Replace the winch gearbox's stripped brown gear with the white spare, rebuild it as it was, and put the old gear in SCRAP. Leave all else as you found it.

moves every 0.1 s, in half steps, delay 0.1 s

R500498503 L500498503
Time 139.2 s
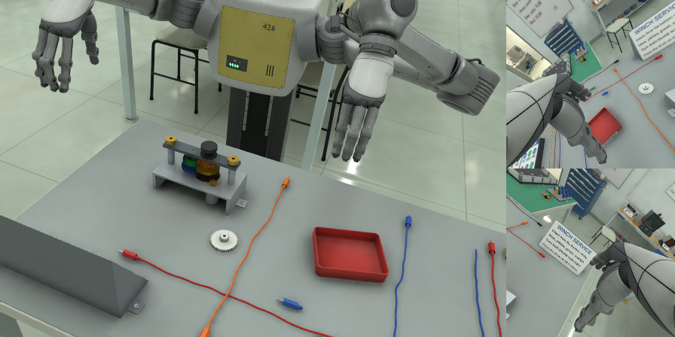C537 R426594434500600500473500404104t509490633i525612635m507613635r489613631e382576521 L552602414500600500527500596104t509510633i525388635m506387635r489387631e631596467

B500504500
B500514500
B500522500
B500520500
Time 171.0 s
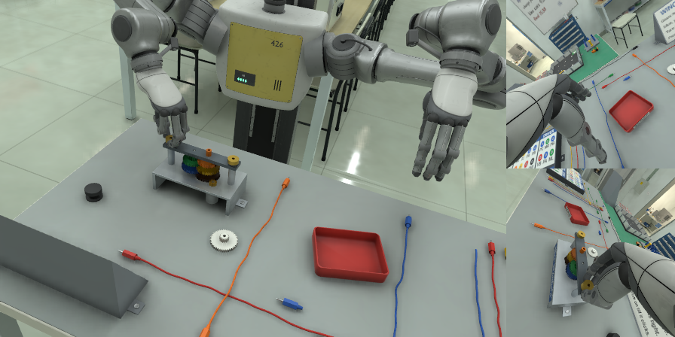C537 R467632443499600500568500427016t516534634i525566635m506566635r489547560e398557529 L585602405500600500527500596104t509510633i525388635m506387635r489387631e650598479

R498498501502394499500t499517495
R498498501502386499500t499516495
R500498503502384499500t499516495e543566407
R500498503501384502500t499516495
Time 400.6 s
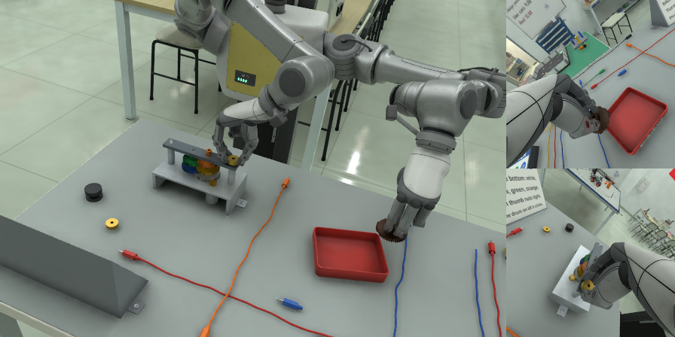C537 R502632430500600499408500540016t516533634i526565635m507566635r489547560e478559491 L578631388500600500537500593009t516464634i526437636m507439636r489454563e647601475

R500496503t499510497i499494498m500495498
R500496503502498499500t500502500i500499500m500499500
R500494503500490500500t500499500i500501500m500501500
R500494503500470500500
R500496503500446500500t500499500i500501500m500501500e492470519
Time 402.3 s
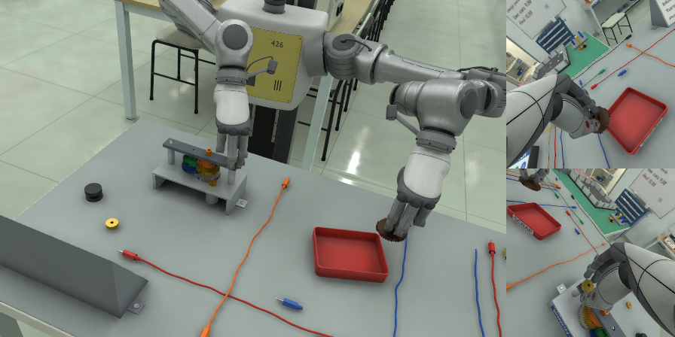C537 R502632430499600501517501401028t515528634i526572635m507572635r489544570e429552505 L578631388500600500537500593009t516464634i526437636m507439636r489454563e647601475

R497498500499410496500e461538495
R497498500500416497500
R498498501502416499500
R498500501502408499500
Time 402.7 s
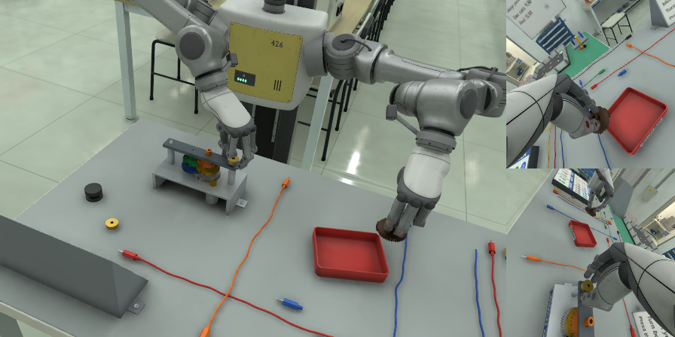C537 R502632430499600500574500433028t515528634i526572635m507572635r489544571e419560504 L578631388500600500537500593009t516464634i526437636m507439636r489454563e647601475

R498500501502398499500e504614438
R498500501502392499500
R500498503503388500500e569582430
R500500503503388500500
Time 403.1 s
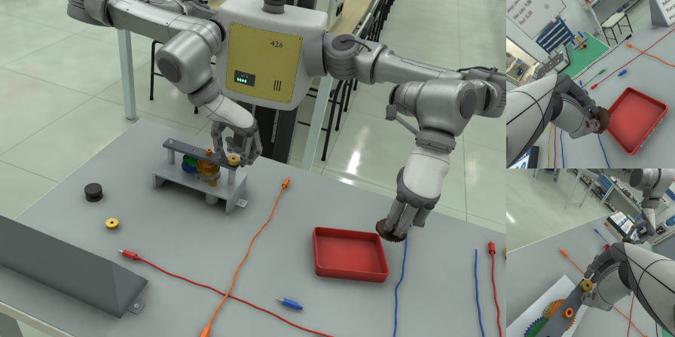C537 R502632429499600499600500497028t515529634i526572635m507572635r489544571e419581493 L578631388500600500537500593009t516464634i526437636m507439636r489454563e647602475

R501500504503388500500e615542439
R499504506501390502500
R498502504502400503500
R498500504502436503500
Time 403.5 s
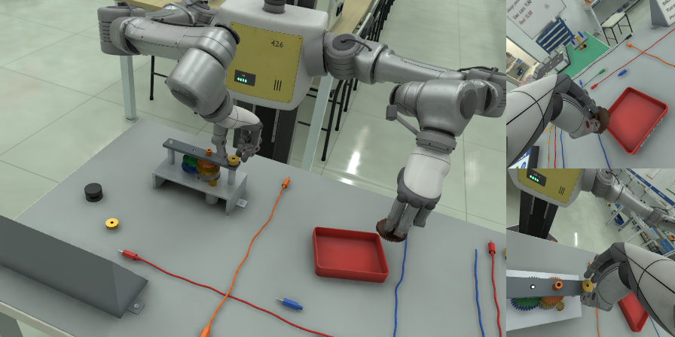C537 R502632429501600498572500569028t515529634i526572635m507572635r489544571e438590481 L578631388500600500537500593009t516464634i526437636m507439636r489454563e647601475

hold
hold
hold
hold
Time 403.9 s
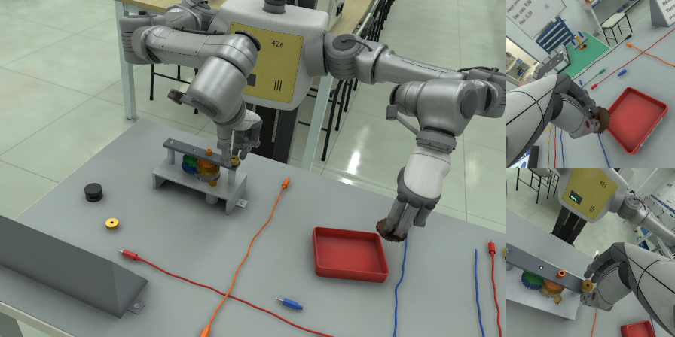C537 R502632430501600500550500587028t515529634i526572635m507572635r489544571e448592479 L578631388500600500537500593009t516464634i526437636m507439636r489454563e647601475

Rt500501500i500499500
Rt501504500i500496500m500496500
Rt501505500i500495500m500495500
Rt501505500i500495500m500495500
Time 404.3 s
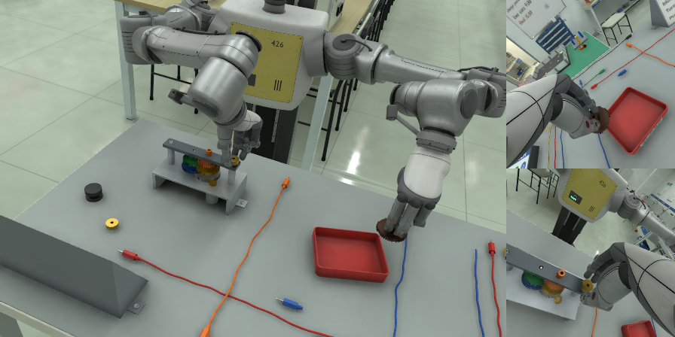C537 R502632429500600500550500586025t515530634i526571635m507572635r489544571e449592479 L578631388500600500537500593009t516464634i526437636m507439636r489454563e647601475

Rt501504500i500494500m500495500
Rt500499500i500499500m500495500
Rt500502499i499498499m500499499
Rt501513497i498493498m500496498r500500499
Rt502522493i498489496m500492496r500500497
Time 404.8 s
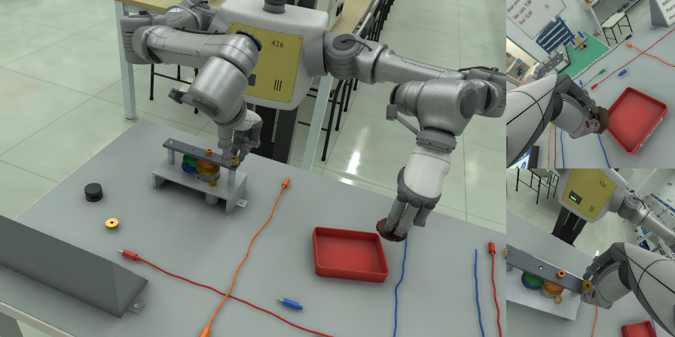C537 R502632430500600500550500586019t515532635i526568636m507566636r489544571e449592479 L578631388500600500537500593009t516464634i526437636m507439636r489454563e647601475

Rt502519494
Rt502518494r500500497
R498498504500528500500t502518494i498489497r500500497e478496505
R498498504500572500500t501518494r500500497
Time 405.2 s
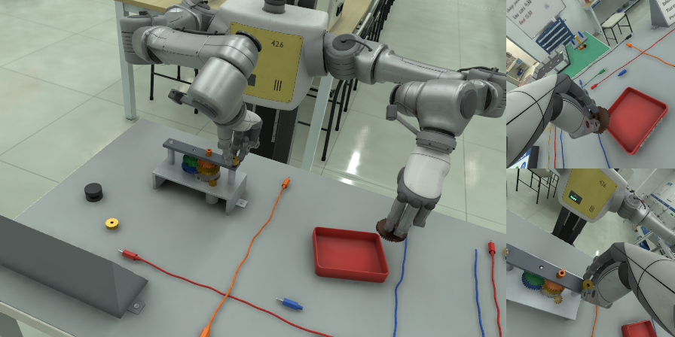C537 R502632429500600500550500586015t516535634i526567635m507566635r489544568e449592479 L578631388500600500537500593009t516464634i526437636m507439636r489454563e647601475

R497498505500602500500t502520494m499492497r500500497e392486535
R497498505499612498500t502522492i498488496m499491496r500501497
R498498504499614498500t502525491i497487495m499489495r500501497e395460558
R498498504498614497500t502526490i497486495r500501497
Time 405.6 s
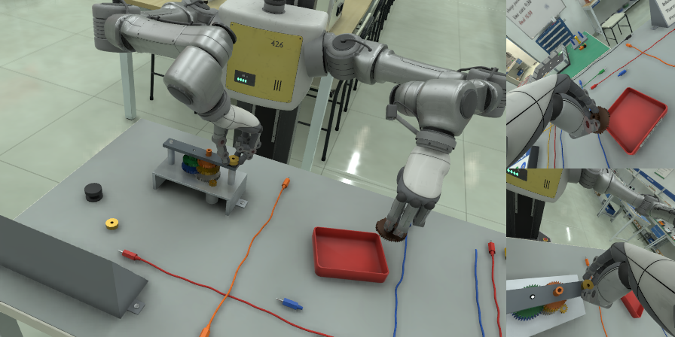C537 R502632430498600500591501541015t516535634i526566636m506565635r489544564e429588485 L578631388500600500537500593009t516464634i526437636m507439636r489454563e647601475

R498498504498612497500t502526490r500501498e440420566
R500498503498608497500t502525490r500501498
R500498503498600497500t502525490r500502499e508388558
R501498504498590497500t502525490r500501499e544376552
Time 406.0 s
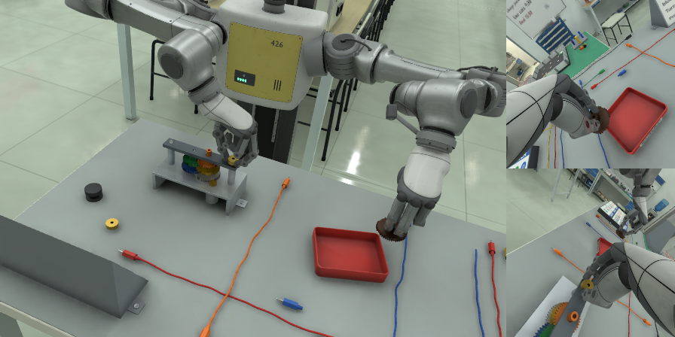C537 R502632430499600500596501472014t516535634i526566636m506565635r489545561e417572498 L578631388500600500537500593009t516464634i526437636m507439636r489454563e647601475

R500498503499584498500t502526491
R498498504500582500500t502526491
R501498504498584501500t502526491e556452512
R501498504497590500500t502526490
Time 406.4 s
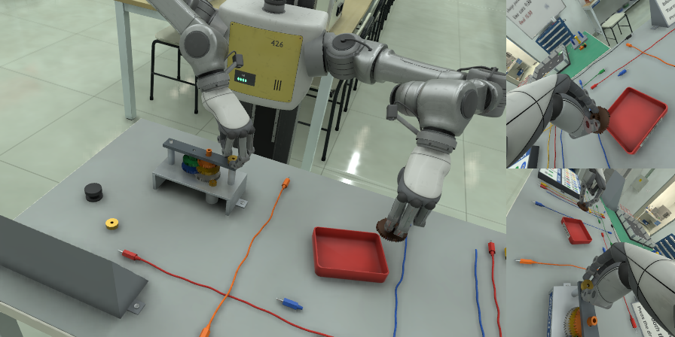C537 R502632430500600501560501420015t516534634i526566635m506565635r489547560e427550508 L578631388500600500537500593009t516464634i526437636m507439636r489454563e647601475

R501498504497600500500t502526490e574472490
R501498502498608501500t502526490
R501498502500614503500t502526490e624472483
R501498502500614503500t502526490
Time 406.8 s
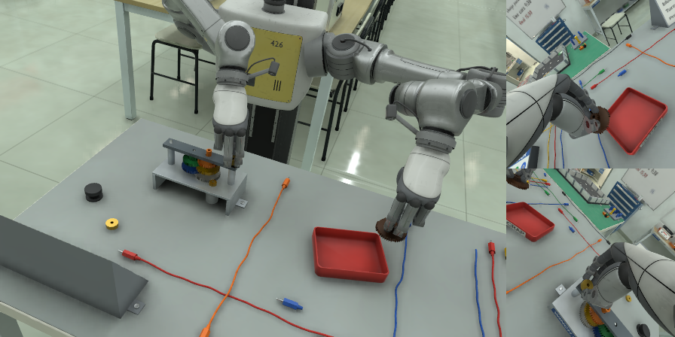C537 R502632430501600501488501401015t516534634i526566636m506565635r489547560e441543507 L578631388500600500537500593009t516464634i526437636m507439636r489454563e647601475

R501496502500616503500t502526490
R500496500500616503500t502526490e626516472
R500498500500616503500t502526491m500490496
R500498503500606503500t502526490i497489496
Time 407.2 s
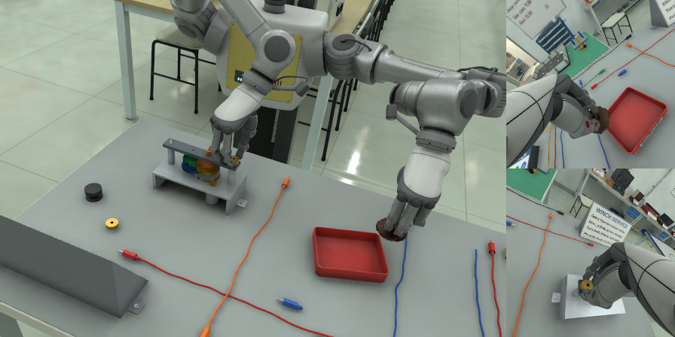C537 R502632430501600500420501440014t516534634i526564635m506565635r489547560e465542504 L578631388500600500537500593009t516464634i526437636m507439636r489454563e647601475

R499498506500568503500t502526490m500488495
R498498507501528502500t501526491i498491497m500486494
Rt501524491m500483493
Rt501524491
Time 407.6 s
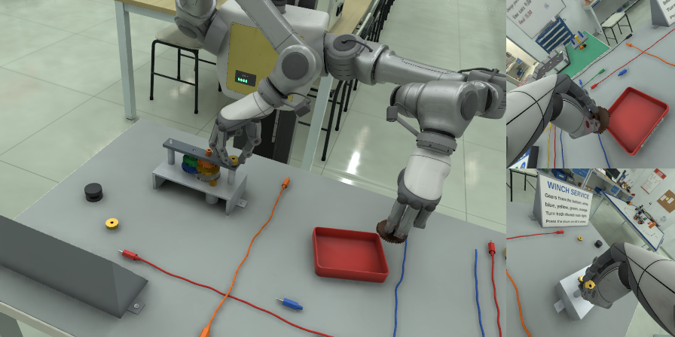C537 R503632429501600500401500487013t516536634i526562635m507568636r489547560e477547499 L578631387500600500537500593009t516464634i526437636m507439636r489454563e647601475

Rt501519494i498494498m499487495
Rt500507498i499498499m499495498
R496496508t500499500i499500500m499500500
Ri500501500m500501500
R496496508500492500500
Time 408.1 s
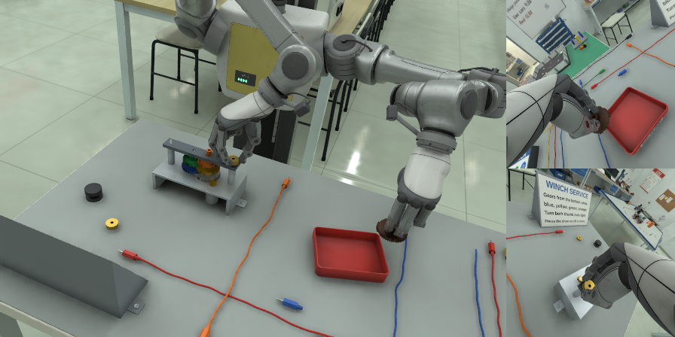C537 R503632429500600500401500488015t516534634i527563635m507569636r489547560e477547499 L578631388500600500537500593009t516464634i526437636m507439636r489454563e647601475

R496496508500458500500t500500499i499501500m500501500e479482512
R495496507500420500500t500498499i499502499m500503499e447468524
R497496505500400500500t499495499i500508499m500506499r500499503
R498494504500402500500t499494500i499510499m500504499r500499505
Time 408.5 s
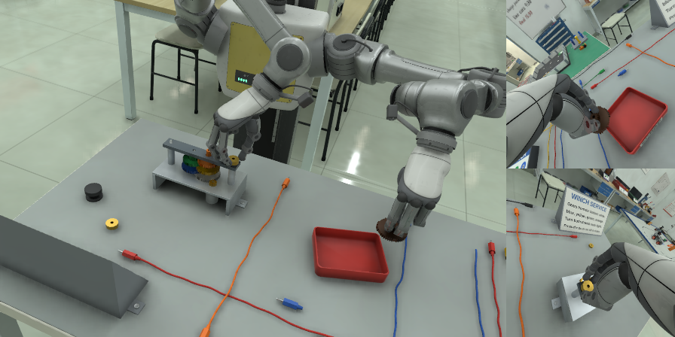C537 R502632430500600500412500453022t515531633i527566635m507572636r489547560e472543502 L578631388500600500537500593009t516464634i526437636m507439636r489454563e647601475

R500482503500436500500i499508500r500499506
R500468503499470498500t500499501i499503501r500499506
R494464499499484498500i500500501r500499505
R483472495500480500500r500498504
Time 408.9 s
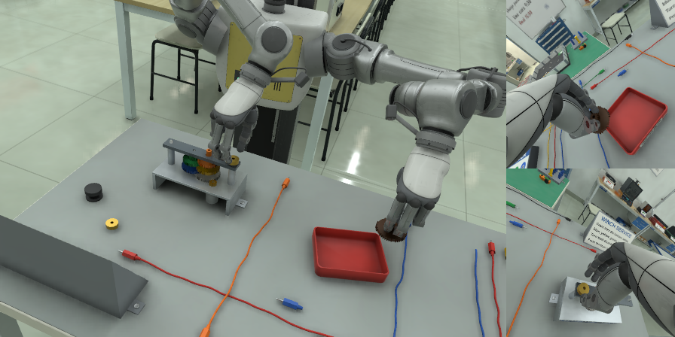C537 R502628430500600500436500423032t515526634i526575635m507575635r489545568e459540506 L578631388500600500537500593009t516464634i526437636m507439636r489454563e647601475

R460484488500472500500i500499500r500499503e449502507
R441496480500466500500e431510506
R428504473499462498500e417520505
R421508468499462498500
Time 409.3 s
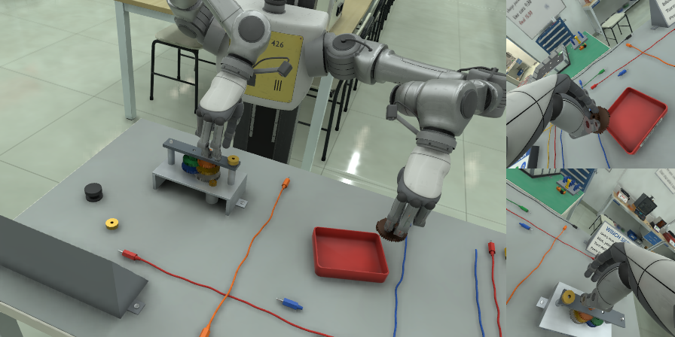C537 R495625427499600500450500413031t515527634i526574635m507575635r489543571e449539509 L578631388500600500537500593009t516464634i526437636m507439636r489454563e647601475

R417512466499462498500
R414516466500462500500
R413520464500462500500
R413524464499462498500e430546502
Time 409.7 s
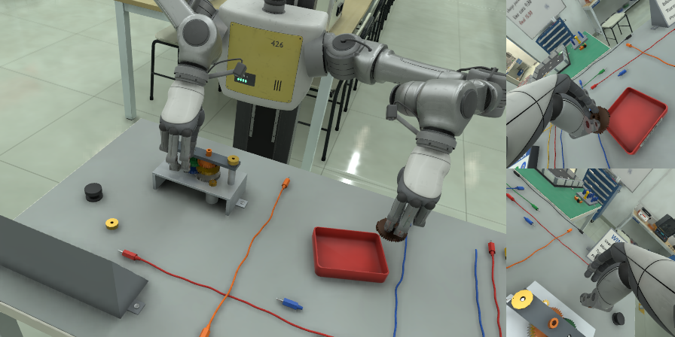C537 R478628419500600500476500403031t515527634i526574635m507575635r489544571e430546510 L578631388500600500537500593009t516464634i526437636m507439636r489454563e647601475

R413528464499462498500e437546501
R414532466499462498500e445550498
R415538467497462500500
R420544469498462501500
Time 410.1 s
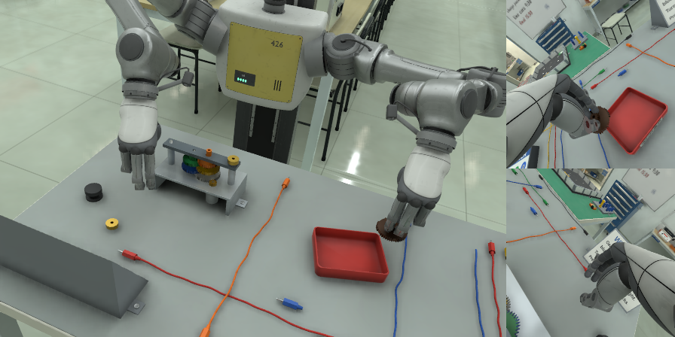C537 R461634411500600501504501400031t515527634i526574635m507575635r489544571e416555510 L578631388500600500537500593009t516464634i526437636m507439636r489454563e647601475

R426552472498464501500
R437560476500464500500
R458558485500472500500
R478546492497480500500
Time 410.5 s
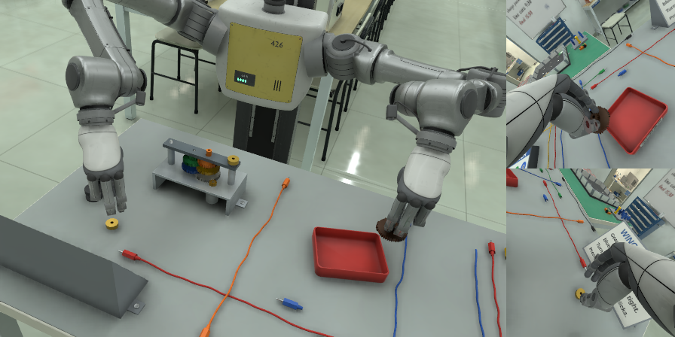C537 R444647404500600501533501406031t515527634i526574635m507575635r489544571e407569508 L578631388500600500537500593009t516464634i526437636m507439636r489454563e647601475

R492524499497490500500
hold
hold
hold
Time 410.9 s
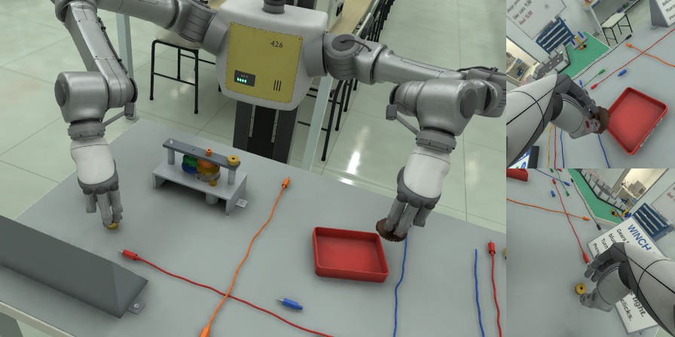C537 R443652403500600500539500408031t515527634i526574635m507575635r489544571e404575507 L578631388500600500537500593009t516464634i526437636m507439636r489454563e647601475

R501514502
R503528500500498500500e508514484
R503536500
R501532502
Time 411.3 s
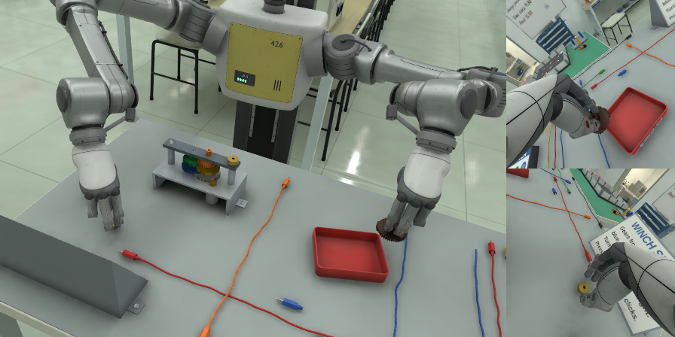C537 R443655403500600500539500408031t515527634i526574635m507575635r489544571e404576506 L578631388500600500537500593009t516464634i526437636m507439636r489454563e647601475

R500520503
hold
R500498503
hold
Rt500502500i500499500m500499500
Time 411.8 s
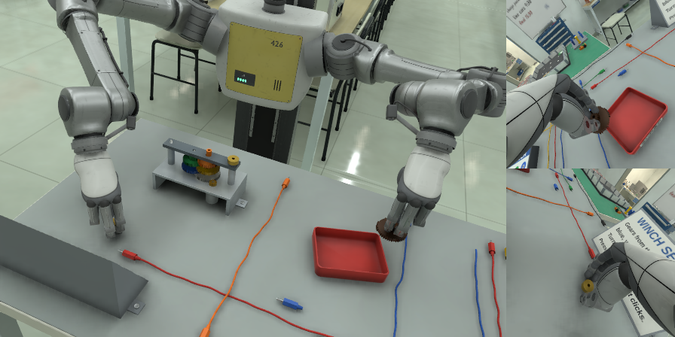C537 R443659403500600500539500408031t515527634i526574635m507575635r489544571e405578504 L578631388500600500537500593009t516464634i526437636m507439636r489454563e647601475

Rt501505500i500495500m500496500
Rt501505500
Rt501505500i500495500m500496500
Rt501504500i500495500m500496500
Rt501504500i500495500m500496500
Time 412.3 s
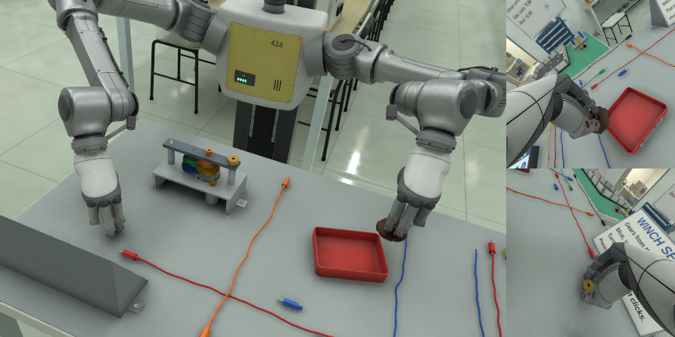C537 R443659403500600500539500408021t516532634i526569635m507570635r489544571e405578504 L578631388500600500537500593009t516464634i526437636m507439636r489454563e647601475

Rt500499500i499500500m500496500
Rm500498500
Rt501506498i499497499
Rt501512497i500494499m499498499r500500497
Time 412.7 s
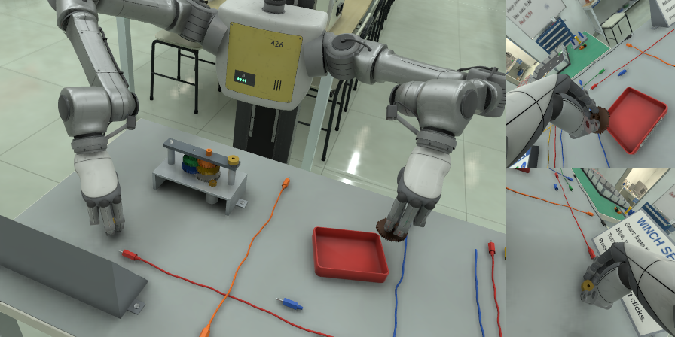C537 R443659403500600500539500408020t515531635i525568636m507567635r489544571e405578504 L578631388500600500537500593009t516464634i526437636m507439636r489454563e647601475

Rt501509498i500495499m499499499
Rt501509498m500498499r500500497
R500494503t501508498i499494498m500497499r500500497
R500482503501498502500t501509498r500500497
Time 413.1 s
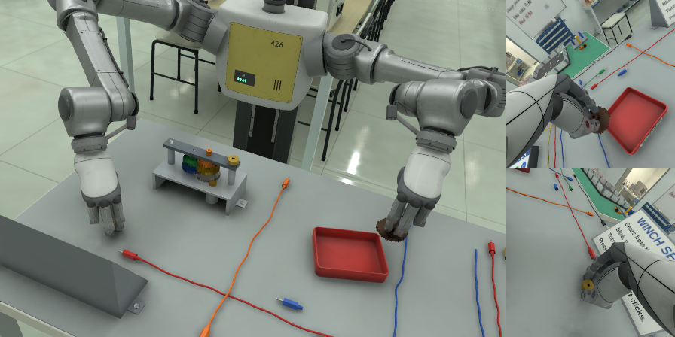C537 R443659403500600500539500408017t516534634i526567636m507567635r489544568e405578504 L578631388500600500537500593009t516464634i526437636m507439636r489454563e647601475

R501468504500494500500t501509498r500500497
R507450515500484500500t501509498r500501497
R513436526500474500500t501509498r500501497
R521432539500468500500t501510497i499493498r500501497e485492520
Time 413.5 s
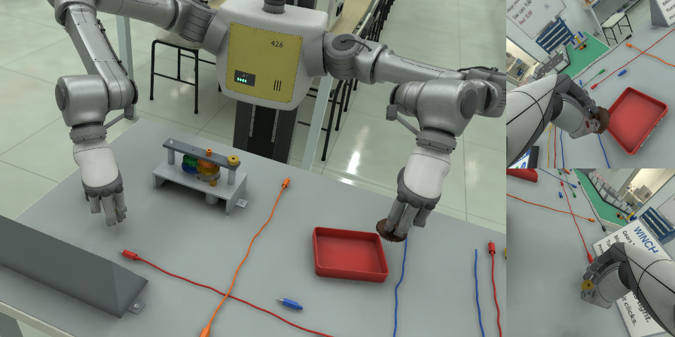C537 R444653404500600500544500410017t516534634i526567636m507567635r489544564e404577506 L578631388500600500537500593009t516464634i526437636m507439636r489454563e647601475

R526438549500464500500t501511497m500496498e483494521
R531444555500462500500t501512497r500501498e483496521
R533452558502460499500t501512497i498492498e485500517
R533456561502460499500t501512497r500502499
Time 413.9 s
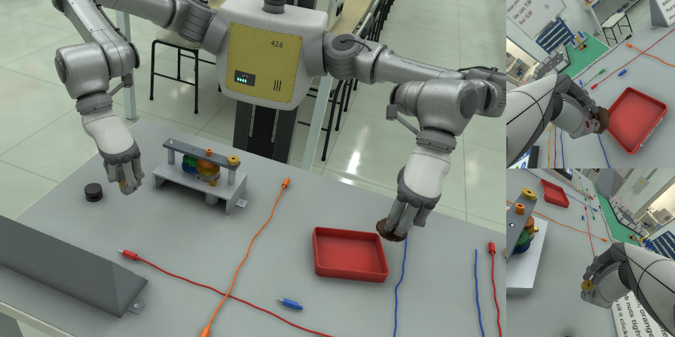C537 R449641412499600499565500424017t516534634i526567636m507567635r489545561e399575511 L578631388500600500537500593009t516464634i526437636m507439636r489454563e647601475

R534462562502460499500t501511497
R534466562502462499500t501511497
R536468561503462500500t501512497
R534472559503462500500t501512497e497500505
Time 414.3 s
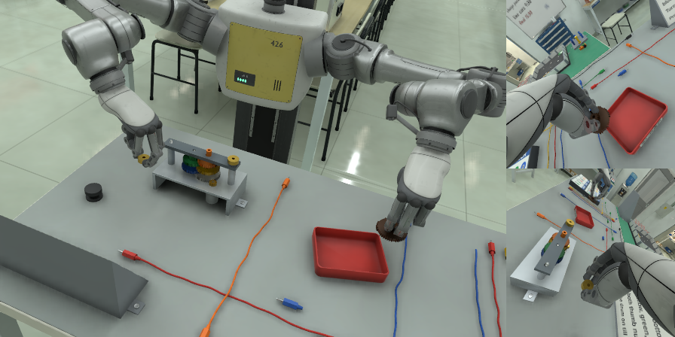C537 R457632426499600499585500448017t516534634i525567636m507567635r489547560e396575516 L578631388500600500537500593009t516464634i526437636m507439636r489454563e647601475

R534478559502460499500t501512497e500502497
R533482558502460499500t501512497m500497499e501506494
R529486553502462499500t501512497e501510492
R525494544502466499500t501512497e504508489
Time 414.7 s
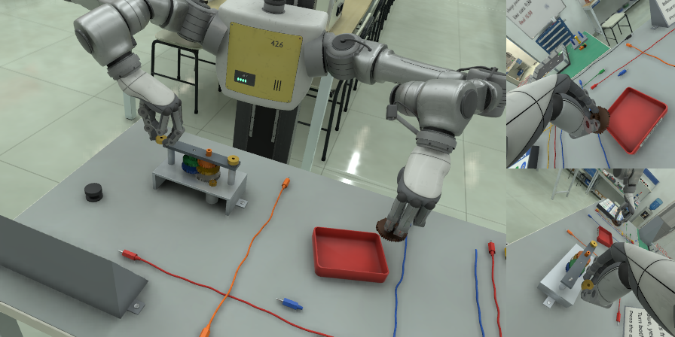C537 R464627438499600499596500473017t516534634i525567636m507567635r489547560e395574517 L578631388500600500537500593009t516464634i526437636m507439636r489454563e647601475

R517502535503470500500t501511497e504512486
R512512521503478500500t501511497
R504520512502480499500t501511497
R501514504500452500500t501511497
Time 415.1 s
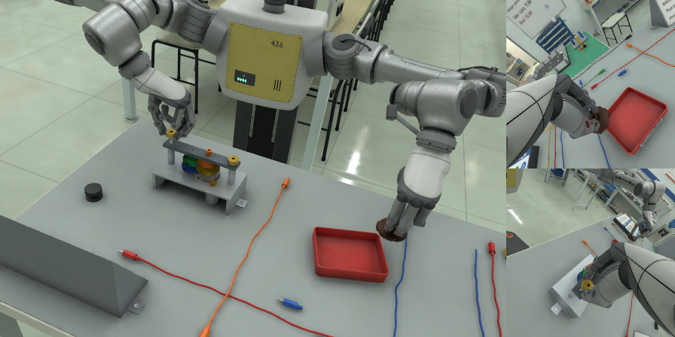C537 R467628443499600500600501492017t516534634i525567636m507567635r489547560e395576516 L578631388500600500537500593009t516464634i526437636m507439636r489454563e647601475

R498504501500420500500t501511497e542538434
R500500500503400500500t500511497
R501500502503404500500t500511497e569528423
R501500504503436500500t500511497
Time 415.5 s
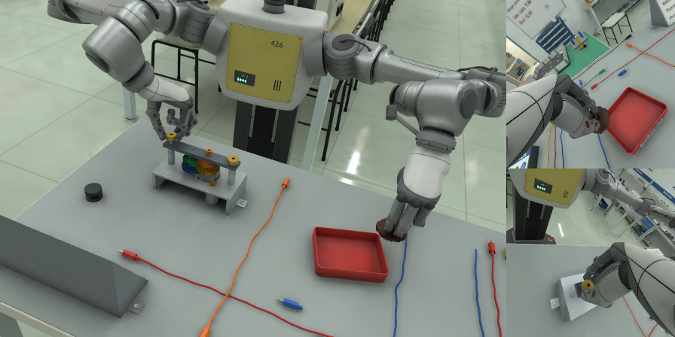C537 R467630443500600500588500547017t516534634i525567636m507567635r489547560e402583505 L578631388500600500537500593009t516464634i526437636m507439636r489454563e647601475

Rt500511497
R498498504t500511497
Rt500511497
R498498501t500511497
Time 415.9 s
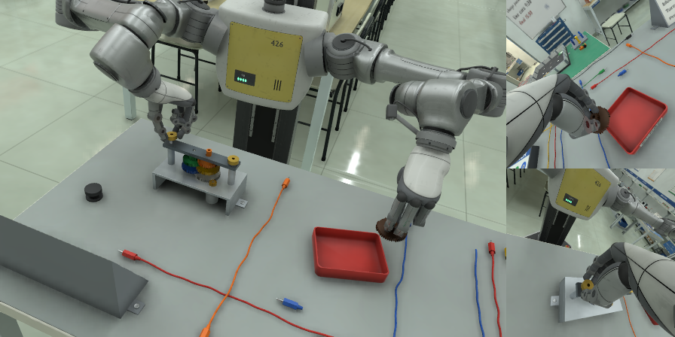C537 R467630444500600501578500563017t516534634i525567636m507567635r489547560e408585499 L578631388500600500537500593009t516464634i526437636m507439636r489454563e647601475

R497498500498500501500t500511497
R494500499t500511497i499491497
R496502501t500511497
R500504503t500511497
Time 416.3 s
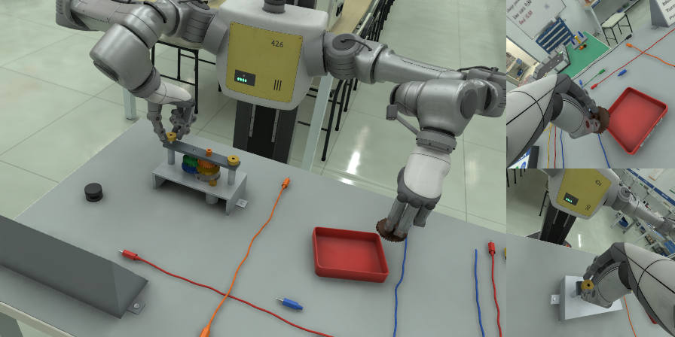C537 R467630443499600500578500563017t516534635i526567636m507567635r489547560e408585499 L578631388500600500537500593009t516464634i526437636m507439636r489454563e647601475

R502504503t500512496
R500504503t500512496
Rt500512497
R497502502t500511497
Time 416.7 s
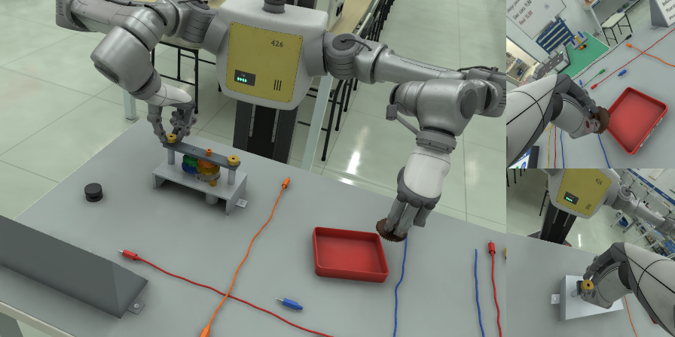C537 R467631443499600500578501563017t516534634i526567636m507567635r489547560e408585499 L578631388500600500537500593009t516464634i526437636m507439636r489454563e647601475

Rt500511497
Rt500511497
Rt500511497
Rt500511497
R498500501499506498500t500513496i498490497
R498500501499542498500t501516495i498489496m500495498
R498500504500582500500t501517495e448480557
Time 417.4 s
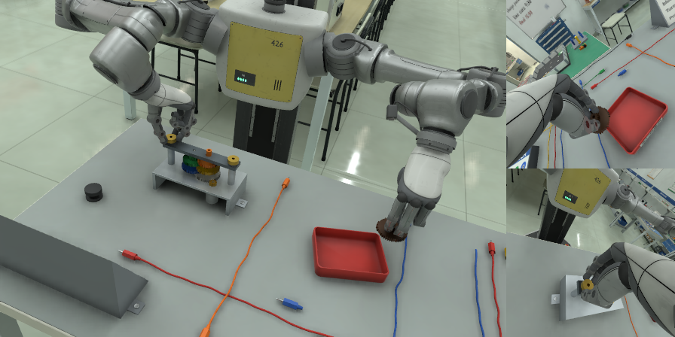C537 R467631443500600500581500559016t516534634i526567636m507567635r489547560e407585499 L578631388500600500537500593009t516464634i526437636m507439636r489454563e647601475

R497500505500604500500t501517495i497488496
R498498504497610500500t501517495e445456585
R498498504497610500500t501517494
R498498504498608497500t501516495e477434577
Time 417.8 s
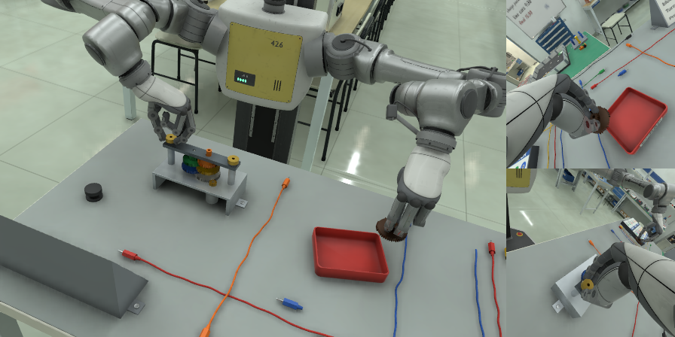C537 R467632443498600500599502490016t516535634i525567635m507566634r489547560e396579513 L578631388500600500537500593009t516464634i526437636m507439636r489454563e647601475

R498500504498600497500t501516495
R500498503497592500500t501516495e517418550
R501498504497586500500t501516495
R501498504497584500500t501516495
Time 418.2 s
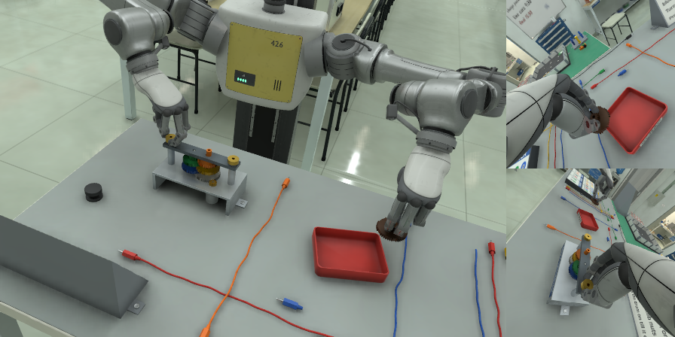C537 R467632443499600501569501428016t516534634i525567635m507566634r489547560e394564527 L578631388500600500537500593009t516464634i526437636m507439636r489454563e647602475

R501500504497584500500t501517495
R501500504497594500500t501517495
R501500504499602498500t501516495
R501498502500608500500t500516495
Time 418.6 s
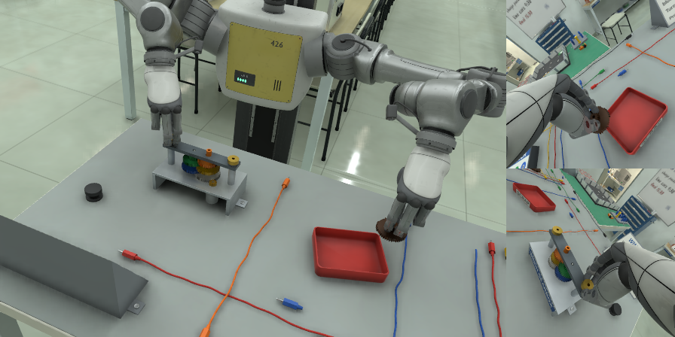C537 R467632444500600500522500402016t516535634i525567636m507566635r489547560e399556529 L578631388500600500537500593009t516464634i526437636m507439636r489454563e647602475

R501498502498610501500t500516495e585460440
R501498502500610503500t500517495
R501498502500608503500t500517495e610462439
R501498502501608502500t500517495m500496499
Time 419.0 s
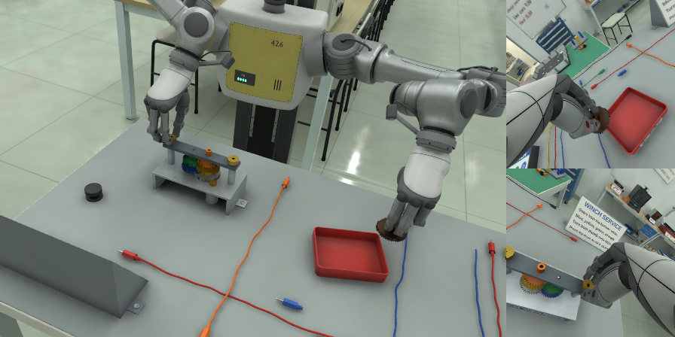C537 R467632444501600500439500421016t516534634i525567635m507566634r489547560e414548519 L578631388500600500537500593009t516464634i526437636m507439636r489454563e647601475

R501498502501610502500t500518494e610484443
R501498502501610502500t501518494
R501498502501610502500t500518494
R500500500501608502500t500518494e584516451
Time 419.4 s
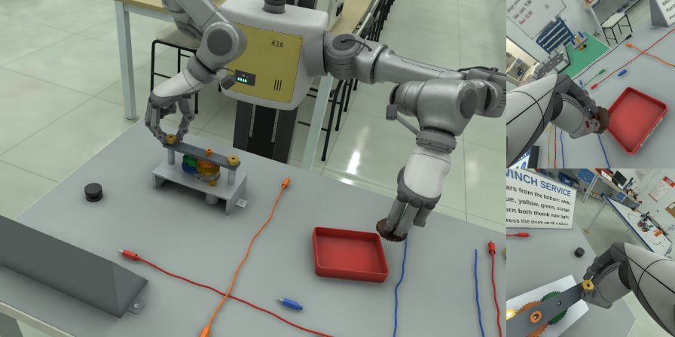C537 R467632444500600499401500486016t516534634i525566635m507566635r489547560e435544509 L578631388500600500537500593009t516464634i526437636m507439636r489454563e647601475

R500500500503608500500t500518494e597508461
R500498500502610499500t500518495e604504471
R501500502502606499500t500518495i499490497m500497499e617504476
R500498500502570499500t500518494e590506485
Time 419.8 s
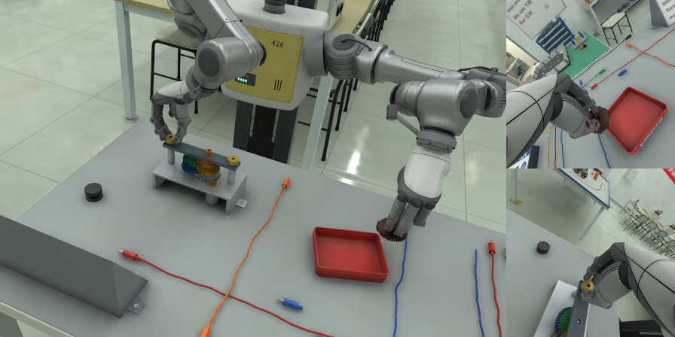C537 R467632443500600499420500560016t516533634i525566635m507566635r489547560e453545502 L578631388500600500537500593009t516464634i526437636m507439636r489454563e647601475

R502498499500528500500t500518494
Rt500517495i498489496
Rt500517495i498488496m500495498
Rt500514496i498491497m500496498
